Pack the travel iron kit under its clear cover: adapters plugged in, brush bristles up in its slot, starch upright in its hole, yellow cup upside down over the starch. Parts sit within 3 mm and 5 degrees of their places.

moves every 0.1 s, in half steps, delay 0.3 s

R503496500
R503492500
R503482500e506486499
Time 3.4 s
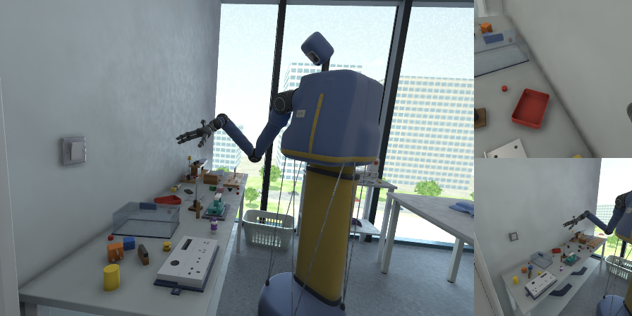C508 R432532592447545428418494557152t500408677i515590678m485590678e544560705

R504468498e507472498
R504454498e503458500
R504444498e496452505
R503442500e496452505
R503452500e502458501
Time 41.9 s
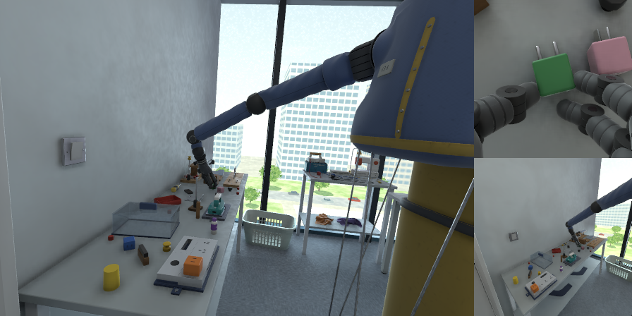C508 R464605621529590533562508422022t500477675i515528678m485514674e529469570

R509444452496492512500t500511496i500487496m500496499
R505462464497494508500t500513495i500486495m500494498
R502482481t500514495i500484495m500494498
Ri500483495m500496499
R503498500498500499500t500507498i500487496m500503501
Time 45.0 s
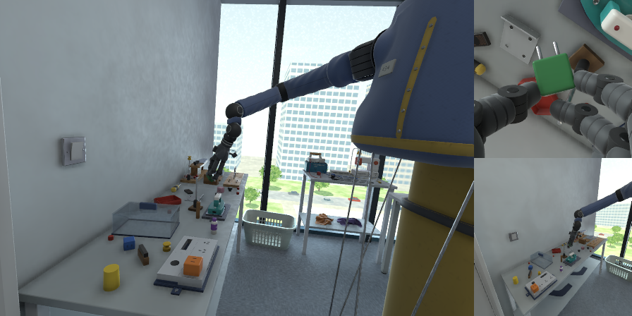C508 R472566539457588520525533409018t500478676i515528678m485508673e569446604

R512490386486510525500t500505499i500484496m500506503e461530475
R512490389487510523500t500504499i500486496m500507503e458538470
R512492389487510520500e456546466
R512492386485508519500i500488496e453548459
R513492384485508519500e450550457
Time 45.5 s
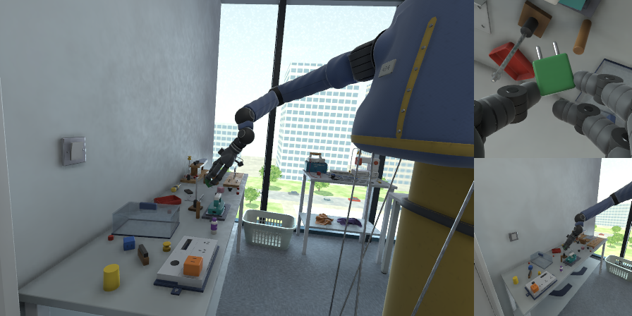C508 R474564510440578515509525404020t500477676i515528679m485512674e559455597

R514492387485508519500t500507498e452552448
R512492389485510516500e450554447
R512496393485508516500e445536437
R511500397486508515500e421508432
R510504402486506515500t500510497i500487496m500499499e405488417
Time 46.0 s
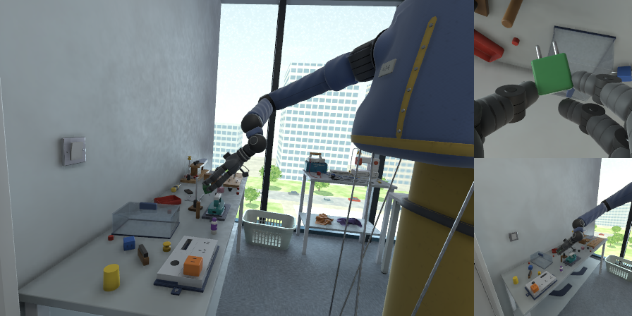C508 R477563481428568511497513401024t500475677i515526678m485517676e545469584

R509510406486506515500t500508498i500488497m500500499e398478404
R507516412487506513500t500510497i500487496m500499500e409486405
R507522419487506510500t500508497e424496409
R509526426488504509500t500507498i500488497m500501501
R508530433488504509500
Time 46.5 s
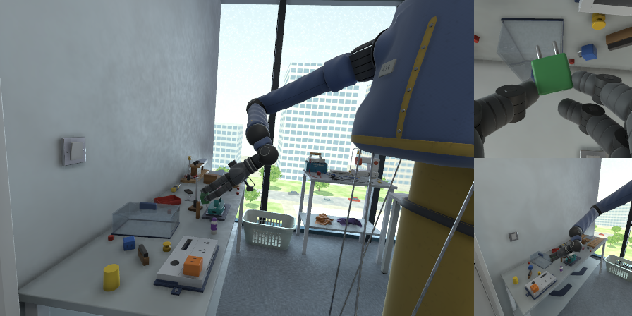C508 R479566455420560508489498401023t500475677i515527678m485516676e527477564

R509532436488504509500
R508534440491504508500
R507536442491504505500
R507536442490504507500t500507498
R507536442490504507500
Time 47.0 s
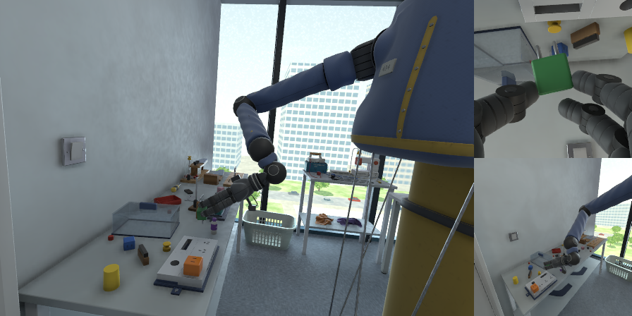C508 R481574436415553506485486402024t500475677i515527679m485517676e511478539

R507536442490504507500
R507534448491504505500
R507524458492502504500
R506516472495500504500t500506498i500489497
R503506487
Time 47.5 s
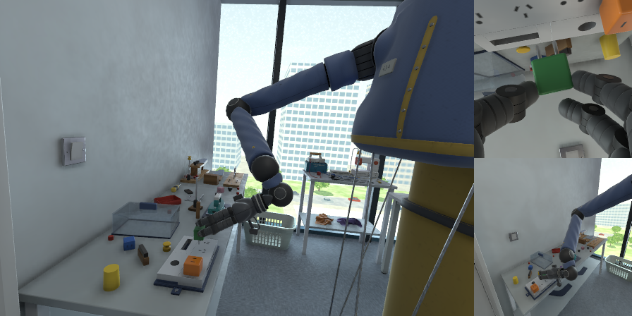C508 R482584421412548505482476405024t500475677i515527679m485517676e504484517

hold
hold
Rt500507498
hold
hold
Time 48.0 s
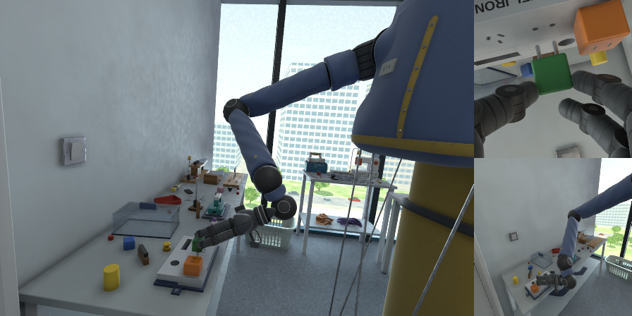C508 R482588415411545504482471406024t500475677i515527679m485517676e502486508

hold
R503500500
hold
hold
hold
R504502495500504500500
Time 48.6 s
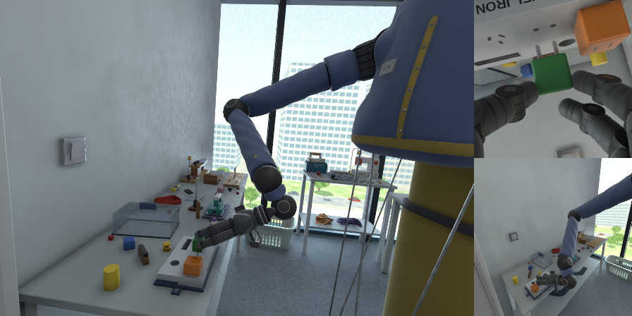C508 R482588415411546503482471406024t500475677i515527679m485517676e502486508

R506508492500506500500
R509514492502506501500
R506516492502504501500
R505518494
R501512496
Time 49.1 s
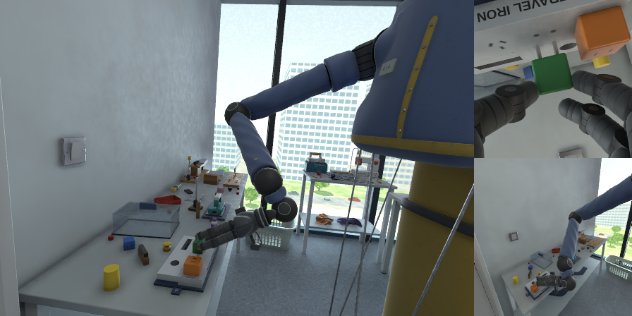C508 R483590414411546506479472406024t500475677i515527679m485517676e504490509

R502508497
R502506497i500488497
hold
Rt500509497i500487496m500499499
Rt500511496i500486495m500497499
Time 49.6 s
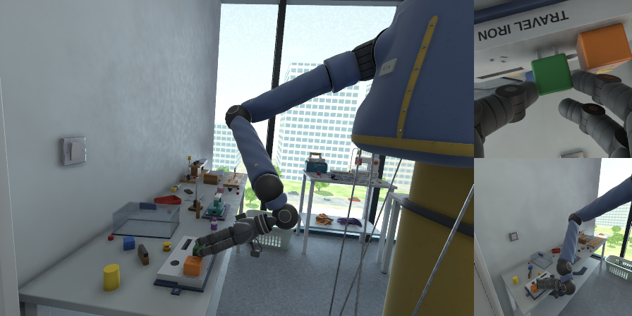C508 R483594414411545508478472407024t500475677i515526679m485517676e505493506

Rt500513496i500485495m500496499
R502502497500502500500t500510497i500488496m500497499
R502500497t500503499i500496499m500501500
R501498498500500500500t500499500i500501500m500503500
Rt500497500i500502500m500505501
Rt500497500i500503500m500506501
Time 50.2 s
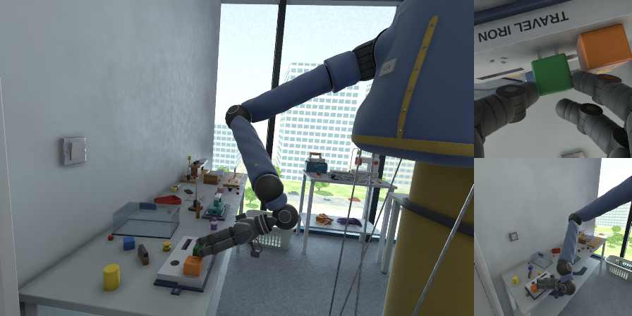C508 R483594414411545508477472407022t500476676i515526678m485513675e505493506

R502496497t500496500i500505501m500506501
R502494497t500493500i500509501m500512502
R502488497i500510501m500511502
R501482498t500497500i500508500m500509501
R501472506501500498500i500502500
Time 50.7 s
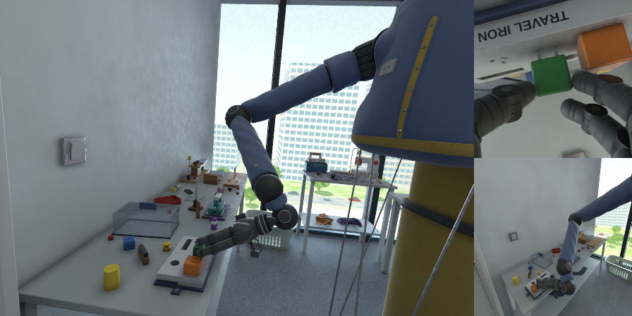C508 R483594414411545508477472407030t500471677i515528678m485520676e505493506

R499468514502500497500i500497499
R498476526506500492500i500495500
R497488533507500490500
R498496532506500492500i500498500
R497496520505500494500
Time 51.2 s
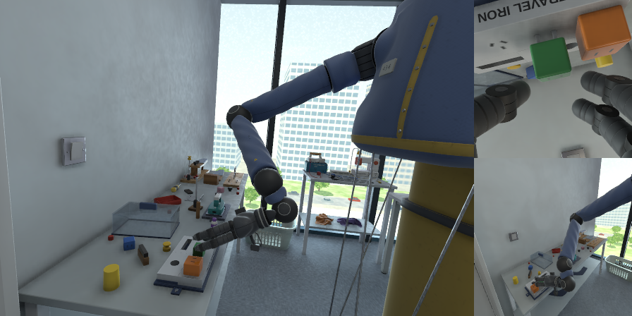C508 R483590414412546508477472407045t500466677i515537678m485531678e506493512

R498498509
hold
hold
R502504497
R503510500502498501500
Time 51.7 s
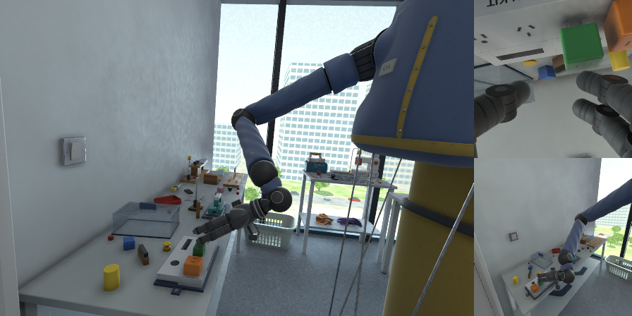C508 R482588422415552511475479405043t500466677i515532678m485531678e511495523

R503514500
R501518498
R502524497
R503526500i500497500
R504528501i500497500
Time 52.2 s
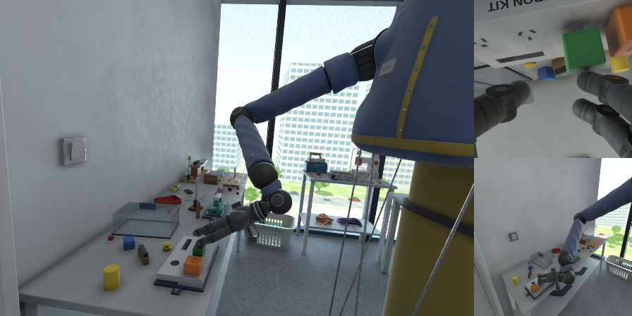C508 R482590422415551510476479405044t500466677i515533678m485531678e509493521

R503532500
R501532498i500496501
R500530500
R506530499i500495502
R510528497
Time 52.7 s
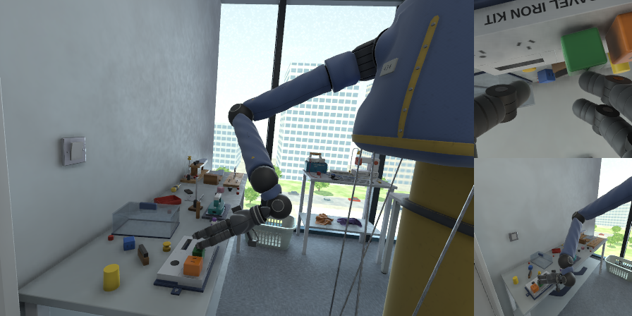C508 R481592422414550509476476406044t500466677i515534677m485531678e506490516

hold
R504520498
R503512500i500497502
R503502500
R503500500i500497502
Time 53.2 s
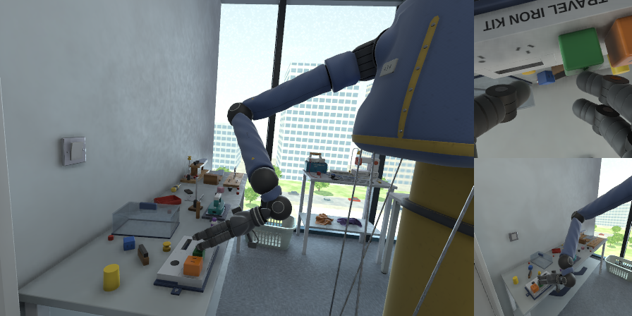C508 R481593422414550509476475406043t500466677i515532677m485531678e506490515

hold
Ri500499501
hold
R502502501
R501488498501500498500i500499500
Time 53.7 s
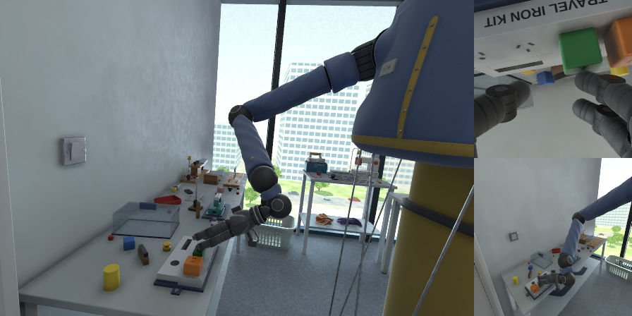C508 R482593421415551509476478405043t500466677i515530679m485531678e507492518

R501470496500500500500i500499499
R504460495i500501499
R504462498i500502499
R503476500
hold
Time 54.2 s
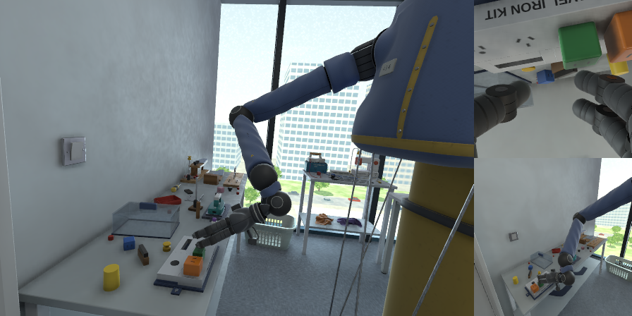C508 R481590421415552509476478405042t500466677i515530679m485531678e509492520

hold
hold
R502496517503498500500i500501500m500501501
R501494541508496496500
R500492573516494489500m500501500
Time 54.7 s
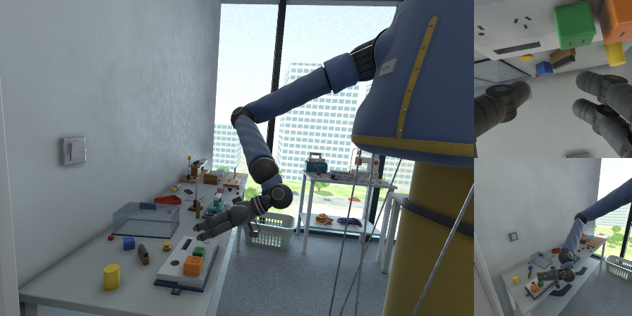C508 R482585421415551509476478405043t500466677i515532678m485531678e510493523

R500488596521492483500
R500484608522488481500
R502484610523488483500
R500482608523488483500
R500484608523488480500
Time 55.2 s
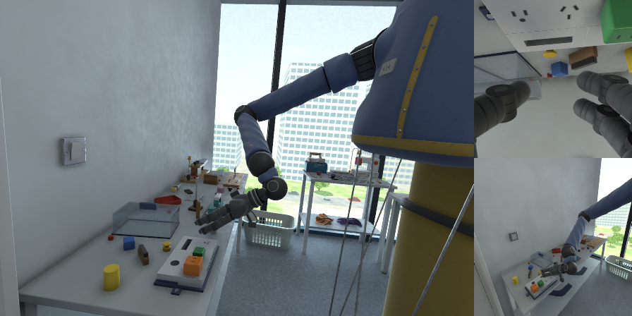C508 R481584435418556511479489403044t500466677i515533678m485532678e516490538

R500482608523486480500
R502482610523486480500e583488592
R500480608521486479500
R497480609521486479500
R497480609523486477500e536442558
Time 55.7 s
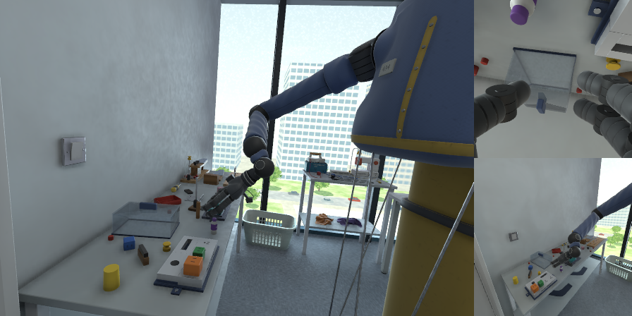C508 R481581466427567515492513401044t500466677i515533678m485533678e536485569

R496480608521486476500e531434549
R497482609521486473500e533436548
R499482610520486470500e534440544
R499480610520486470500e532444537
R498482607520486470500e528452532
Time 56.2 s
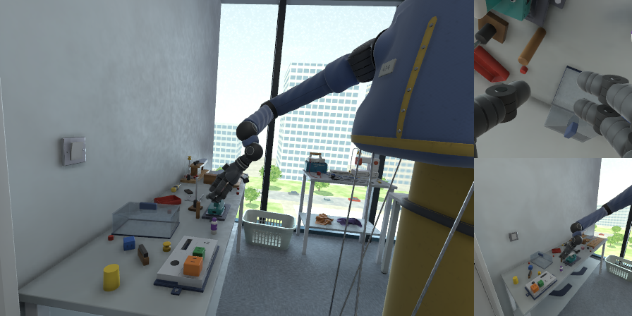C508 R480576496440577519511532406044t500466677i515533678m485533678e550475586

R498482604519484469500e526456525
R496482603517484468500
R498484602516486467500
R498484602516486467500
R497486599516486467500
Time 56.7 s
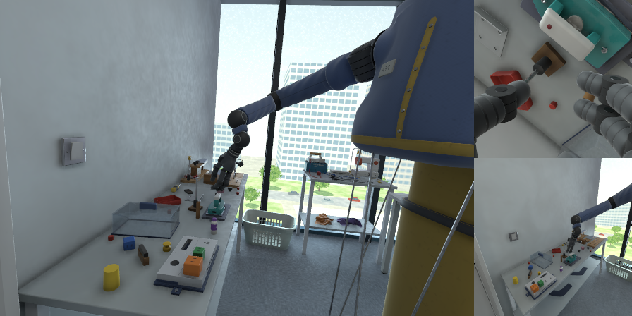C508 R479573525458587526534542416044t500466677i515533678m485533678e558460596

R496490598516484467500
R497496593514484465500
R498500592513486467500e480492490
R497506583512488469500e468482486
R497508573510488470500e458468483
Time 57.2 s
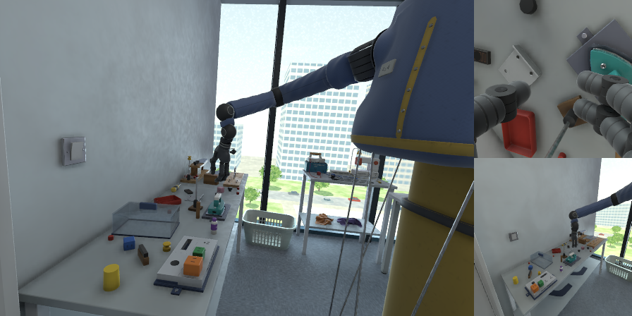C508 R478570553481592534558538428044t500466677i515533678m485533678e562454599

R497514573509488469500e450470477
R497518579510488467500e443478469
R498528582508486466500e433486459
R497536579507486465500e431502452
R497542576507488465500e415506437
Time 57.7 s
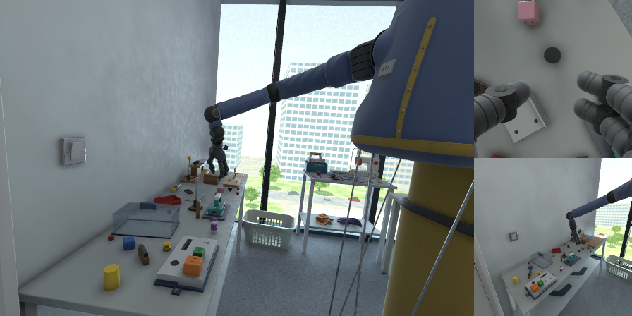C508 R478572573501592540574526438044t500466677i515533678m485533678e554448595

R498548574507488465500e403510423
R495548572505488464500e409532415
R498548569504488465500e417562411
R499544560503490470500
R500532543504492478500
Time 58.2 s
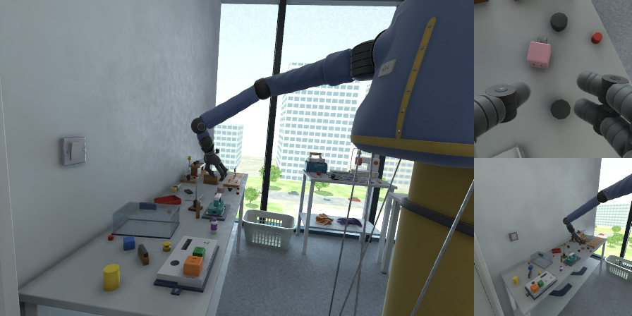C508 R477584597528584547586499450044t500466677i515533678m485533678e535446582

R501518521503494487500
hold
R504500498
hold
R504498498
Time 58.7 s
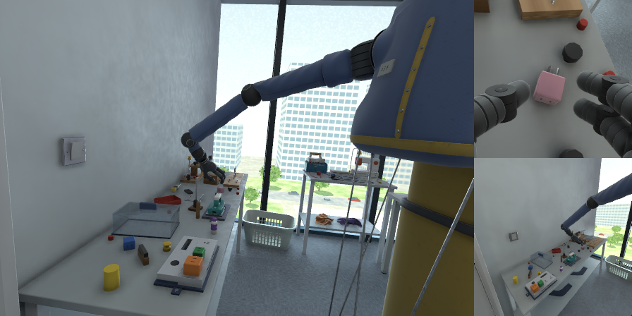C508 R476593611544574551587479456044t500466677i515533678m485533678e521459564

hold
R504498498
R506506499
R508516503500502500500
R511526506500504500500
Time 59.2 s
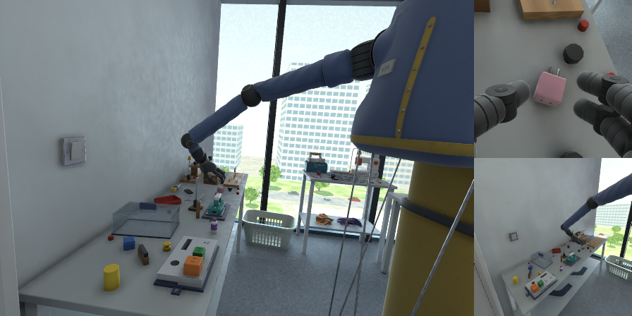C508 R476594612544573552587479457044t500466677i515533678m485533678e521459564

R512530507
R514530508
R511526506502500501500
R508518503
R506510502
